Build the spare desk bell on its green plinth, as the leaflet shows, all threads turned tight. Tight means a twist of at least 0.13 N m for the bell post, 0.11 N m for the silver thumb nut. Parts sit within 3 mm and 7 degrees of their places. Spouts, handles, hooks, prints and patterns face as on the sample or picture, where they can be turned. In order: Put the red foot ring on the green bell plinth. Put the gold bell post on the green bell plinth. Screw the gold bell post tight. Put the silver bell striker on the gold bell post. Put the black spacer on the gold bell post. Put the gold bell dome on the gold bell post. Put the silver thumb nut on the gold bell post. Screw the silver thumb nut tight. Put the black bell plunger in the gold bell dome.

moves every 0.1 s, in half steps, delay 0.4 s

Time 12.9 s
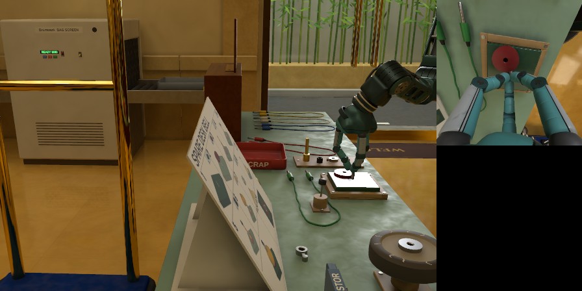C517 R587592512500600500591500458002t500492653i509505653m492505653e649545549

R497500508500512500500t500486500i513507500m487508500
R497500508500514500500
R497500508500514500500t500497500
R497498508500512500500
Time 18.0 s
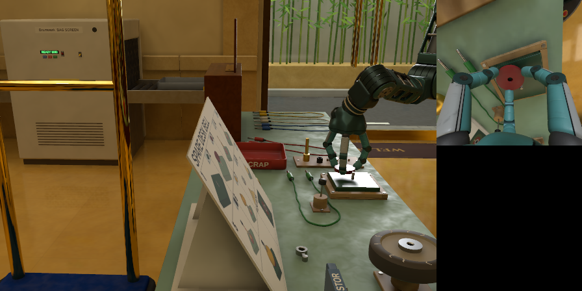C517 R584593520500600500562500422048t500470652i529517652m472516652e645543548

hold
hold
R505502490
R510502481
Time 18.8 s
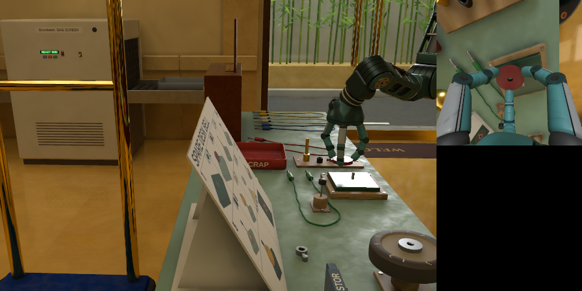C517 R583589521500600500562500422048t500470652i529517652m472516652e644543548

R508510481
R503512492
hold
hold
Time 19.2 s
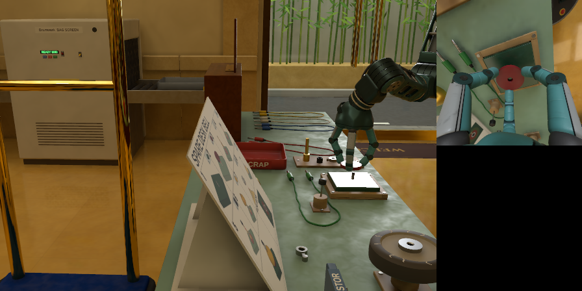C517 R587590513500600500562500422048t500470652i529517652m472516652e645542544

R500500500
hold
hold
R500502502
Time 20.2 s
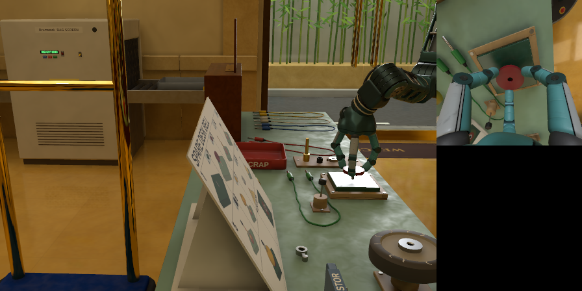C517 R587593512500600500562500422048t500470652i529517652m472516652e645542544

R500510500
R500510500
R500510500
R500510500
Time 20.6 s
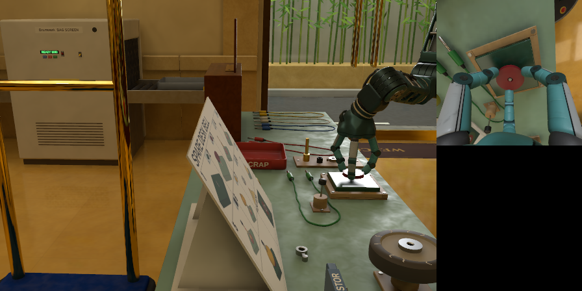C517 R587595512500600500562500422048t500470652i529517652m472516652e645542544

R500508500
hold
R500500500
hold
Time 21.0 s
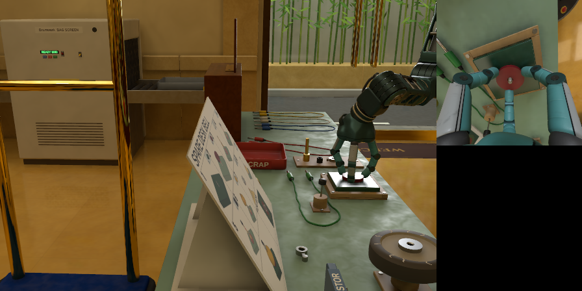C517 R587598512500600500562500422048t500470652i529517652m472516652e645542544

hold
hold
hold
hold
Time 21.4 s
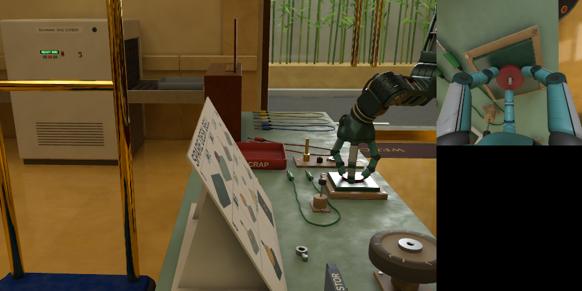C517 R587598512500600500562500422048t500470652i529517652m472516652e645542544

R500500502t500504499i494497499m506497499
Rt500499500i499500500m501500500
Ri501500500m499500500
R500500500t500499500i501501500m499501500
Rt500498500i502501500m498501500
Rt500497500i502501500m497501500
Rt500494500i504502500m495503500
Rt500496500m495503500
hold
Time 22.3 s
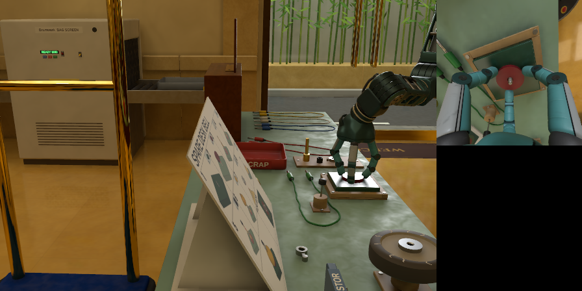C517 R587598512500600500562500422052t500467653i531518652m470517652e645542544

hold
Rm501500500
hold
R500492500
R500482500
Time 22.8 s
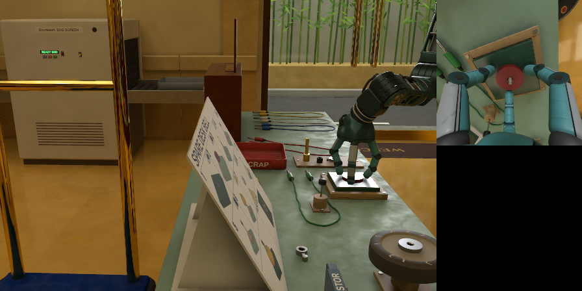C517 R587598512500600500562500422062t500462653i534520652m465520652e645542544

R500464502498498504500i499500500m501499500
R499444508493496509500i499499500
R494432524488492521500
R484430549483486535500
R475438576487480539500
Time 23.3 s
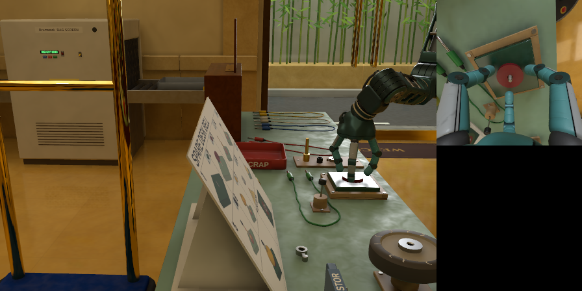C517 R587593512499600499563500422061t500462653i534520652m466520652e645542545

R468456596495476538500
R461476603506474527500
R457490605515474509500
R453496600521476492500
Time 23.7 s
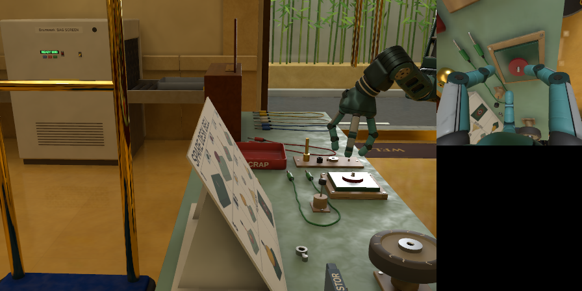C517 R584580519481598489568505427060t500462653i534519652m467519652e651546552

R453498596522478476500
R458502587519482468500
R468508573513486467500
R477512552508490473500
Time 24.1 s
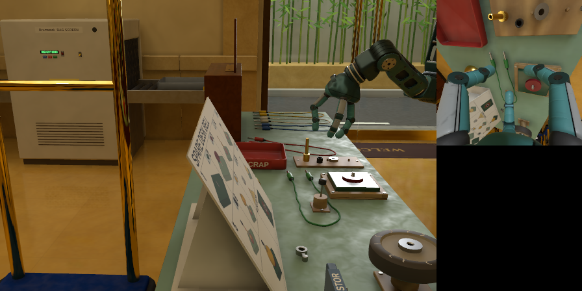C517 R576575541471595490579518442060t500462653i533519652m467519652e660550565

R487512533506494482500
R494508518503496492500
hold
hold
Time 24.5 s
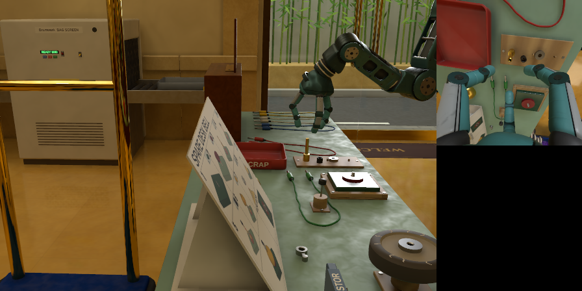C517 R568577559496600499589503455060t500462653i533519652m467519652e644547566

hold
hold
R500514502500502498500t500506500i495497500m505497500
R502528504t500512500i490494500m510494500
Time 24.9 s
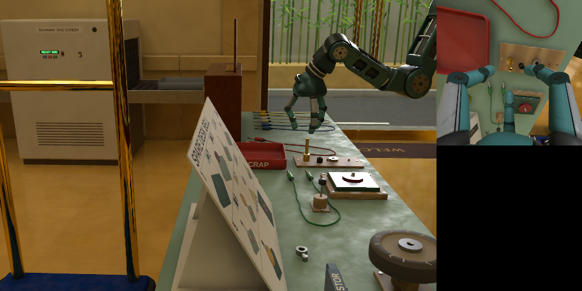C517 R567578562500600500590500457060t500462653i533519652m467519652e642546566

R504542504502502500500t500513500i490494500m510494500
R502552502t500506500i491495500m509495500
R502558502t500504500i495497500m505497500
R502560502t500503499i497499499m502499499
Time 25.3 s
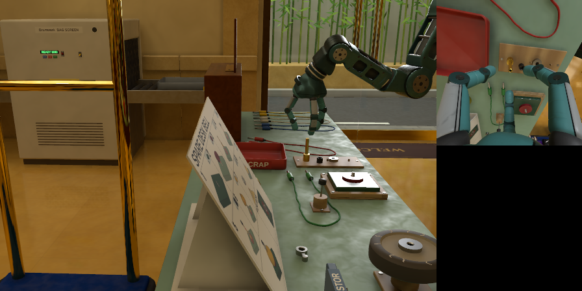C517 R567580562501600500590499456054t500466653i531518653m469518652e643546566

R500552500t500507497i494496497m506497497
R500544500t500501500i499500500m501500500
R500532500t500498501
R500522500
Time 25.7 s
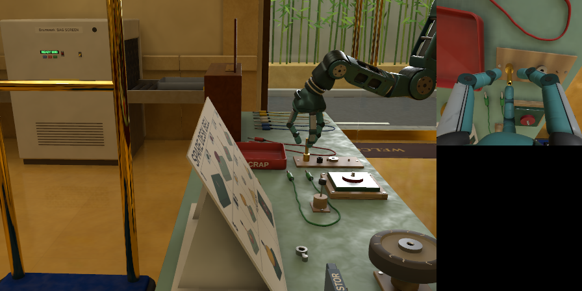C517 R568591563501600501589500455032t500476653i521512653m479512653e646547567

hold
hold
hold
Rt500505500i496498500m504498500
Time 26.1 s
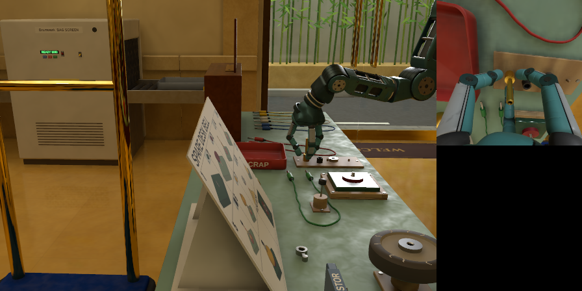C517 R567600563500600501589500455029t500477652i520511652m480511652e647548567

hold
Rt500505500i496498500m504498500
Rt500505500i496498500m504498500
Rt500505500i496498500m504498500
Rt500505500i496497500m504498500
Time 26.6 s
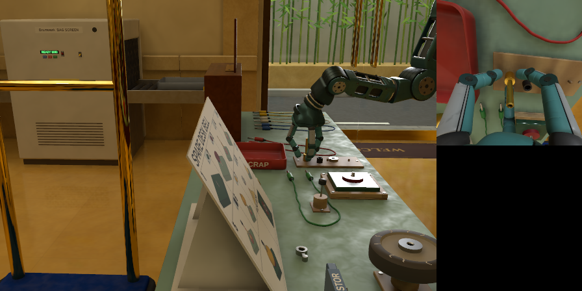C517 R567601563500600501589500455026t500479653i518511652m482511652e648548567

Rt500502498i497498498m503498498
Rt500507496i490495495m509495495
Rt500512494i485491491m515491491
Rt500513493i484491490m516491490
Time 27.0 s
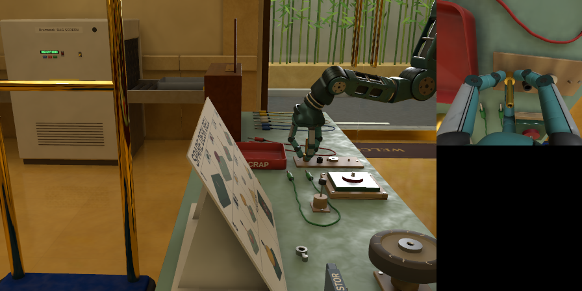C517 R567601563500600501589500455017t500484653i515509653m485509653e648548567

Rt500512494
Rm515491491
hold
Ri485491491
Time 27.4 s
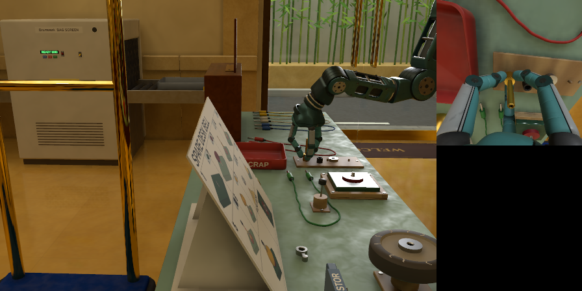C517 R567601563500600501589500455014t500486652i514508652m486508652e648548567

R500500500
R500492500
R500480500
R500462504499502506500
R499448510499504516500
R497438530497506530500
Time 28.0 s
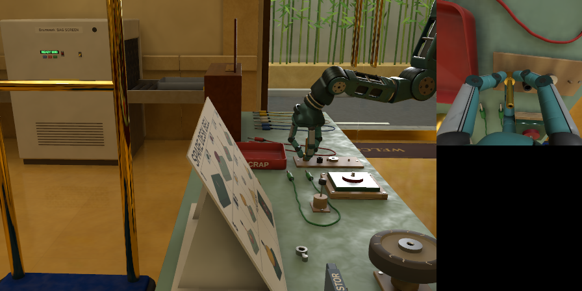C517 R567601563500600501589500455014t500486652i514508652m487508652e648548567

R491434555498508544500
R485444583502512546500
R479462603505516539500
R472480610504518522500
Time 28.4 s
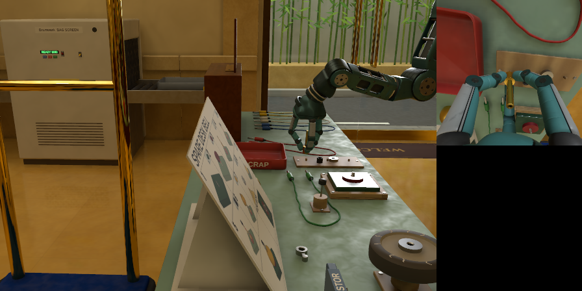C517 R567592564492600500588507454014t500486652i514508652m487508652e652549569

R468492612504518502500
R464496613502516482500
R464498611497516464500
R469502600492512457500
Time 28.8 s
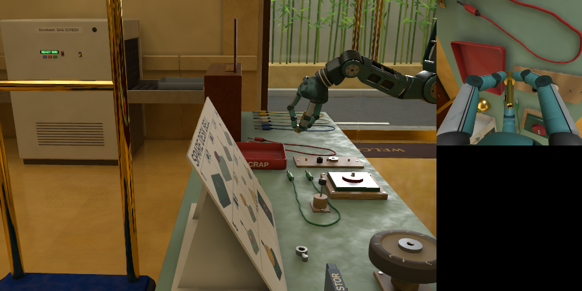C517 R563582580465593503579531447014t500486652i514508652m487508652e661551572

R475508582489510461500
R483512561492506471500
R491512537496504482500
R496508518497502490500
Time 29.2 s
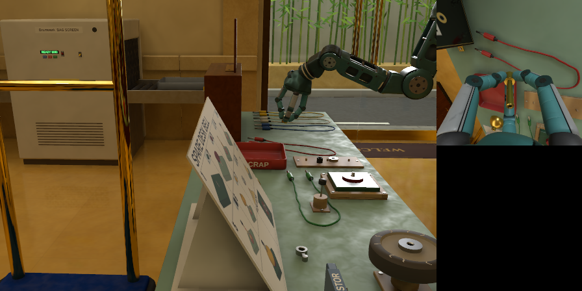C517 R555581607480598506575520436014t500486652i514508652m487508652e640544581

hold
hold
hold
hold
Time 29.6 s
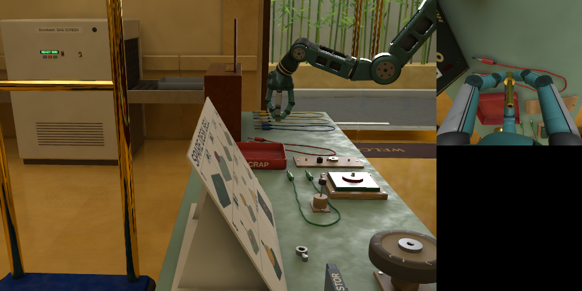C517 R553584619499600500574501433014t500486652i514508652m487508652e628537587

B496500500
B484500500
B470500500
B463500499
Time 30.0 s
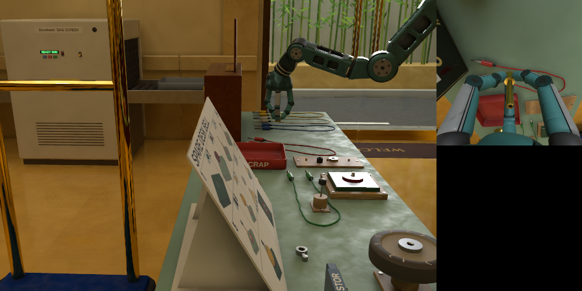C517 R553584619500600500574500433014t500486652i514508652m487508652e628537587

B468500499
B483500500
B495500504
B500500514
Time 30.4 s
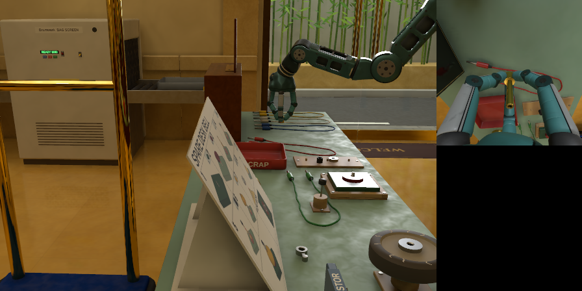C517 R558585619501600500574500433014t500486652i514508652m487508652e634537587

B498500526
R498500498 B496500537
R513492496 B494500547
B493500556
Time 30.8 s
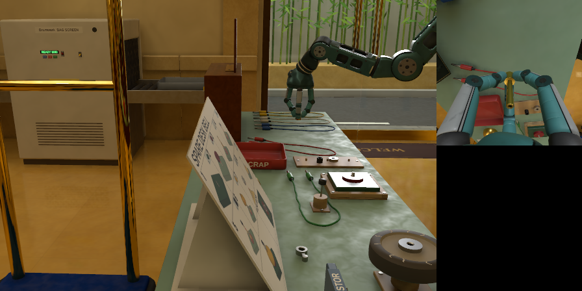C517 R570582619499600500574501433014t500486652i514508652m487508652e643537587

B491500564
B491499570
B491499575
R499500497 B490499577
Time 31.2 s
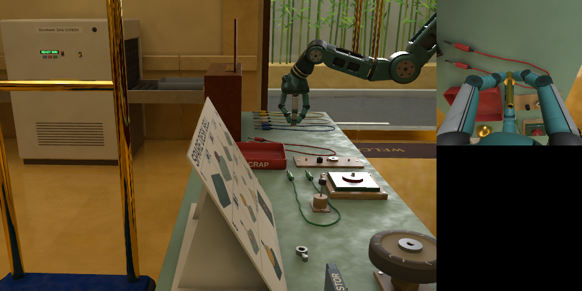C517 R565584601500600500582500442014t500486652i514508652m487508652e644537578

B490499578
B490499578
B490499576
B490499572
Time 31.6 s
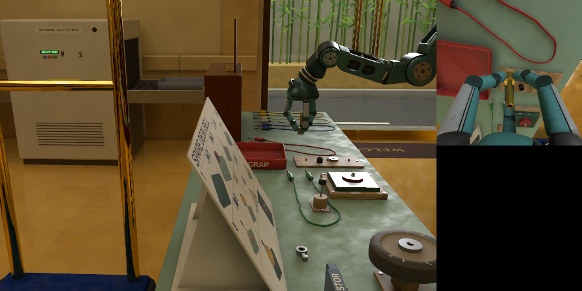C517 R566584574500600500591500459014t500486652i514508652m487508652e647537567

B491499567
R499500502 B493499560
R500498503 B494500552
B495500542
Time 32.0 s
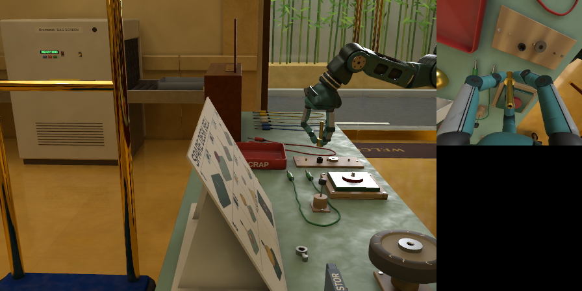C517 R574584541500600500598500481014t500486652i514508652m487508652e655537554

B496500532
R499500501t500512494i485490491m514491492 B497500521
B499500510
R497500503
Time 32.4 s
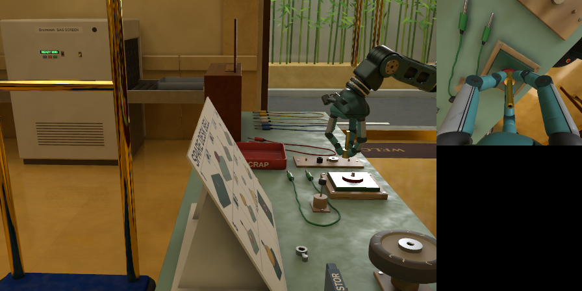C517 R586584517500600500600500499014t500486652i514508652m487508652e662537544

hold
R500500500
hold
hold
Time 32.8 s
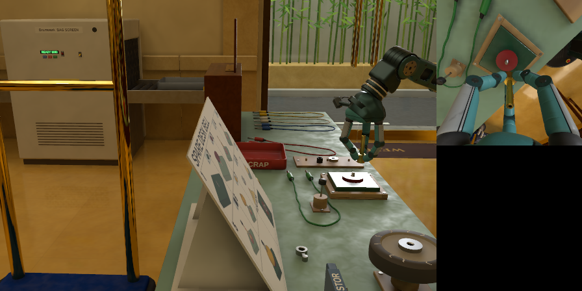C517 R591584509500600500600500506014t500486652i513508652m487508652e666537541

hold
hold
R495508504
R488516507
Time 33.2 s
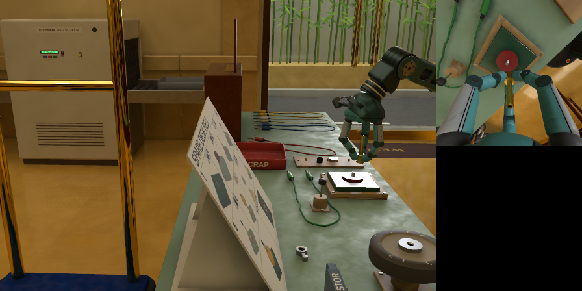C517 R591584509500600500600500506014t500486652i513508652m487508652e666537541

R485520510
R488522510
R492522506
R497516503
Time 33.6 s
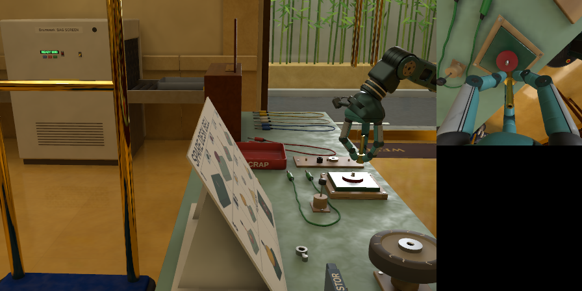C517 R590584510500600500600500506014t500486652i513508652m487508652e666537542

R498508501
hold
hold
hold
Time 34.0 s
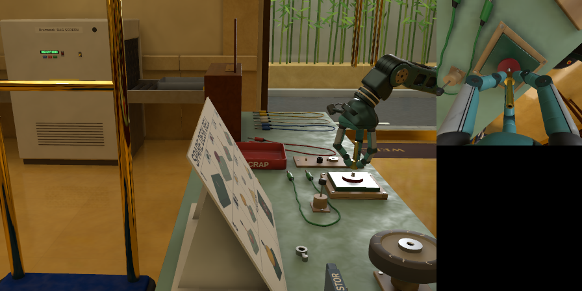C517 R588589512500600500600500506014t500486652i513508652m487508652e664537542

R502500499i485490491m514491492
R502504499i485490491m514491492
R502506499i485490491m514491492
R500508500i485490491m514491492
R500510500i485490491m514491492
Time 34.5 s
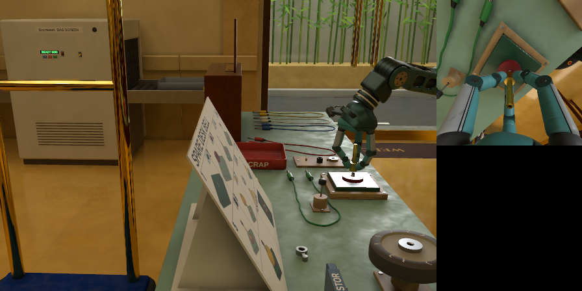C517 R587590512500600500600500506014t500486652i513508652m487508652e664537542

R500510500i485490491m514491492
R500506500i485490491m514491492
Ri486490491m514491492
Ri485490491m514491492
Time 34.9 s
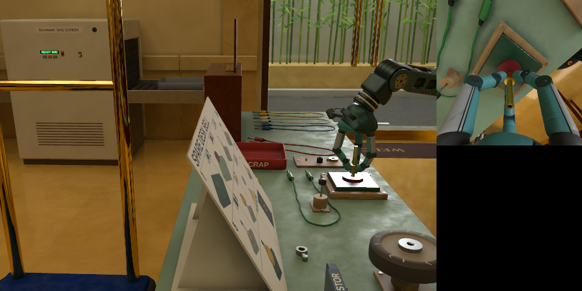C517 R588592512500600500600500506014t500486652i513508652m487508652e664537542

Ri486490491m514491492
Ri486490491m514491492
R500502500500514497500t500510495i489492493m511492494
R500502500500542490500t500508496i491493495m509494495
R498500501497572484500t500507497i492494496m507494496
R500500503495594481500t500506497i494494496m506495497
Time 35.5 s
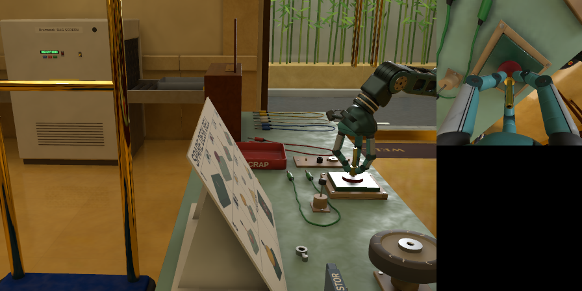C517 R588593511500600500600500506014t500486652i513508652m487508652e664537542

R500500503490608482500i494495497m505495498
R501500504486612483500t500505498i495495497m505496497
R504500505483612485500i495495497m505496497
R505500503484612490500i495495497m505496497
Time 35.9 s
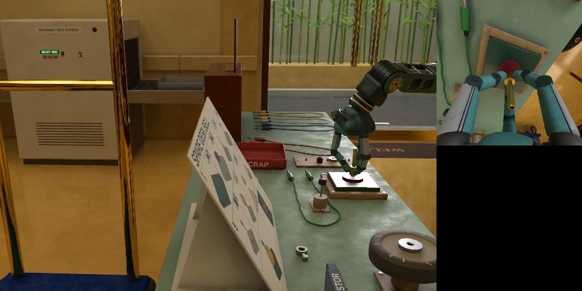C517 R588593512508600497595492469014t500485652i514508652m486508652e660532539

R506500501488614494500i495496497m505496497
R506498498493614498500t500504498i495496497m505496497
R506498498497612500500t500504499i495496497m505496497
R505498496500612500500i495496497m505496497
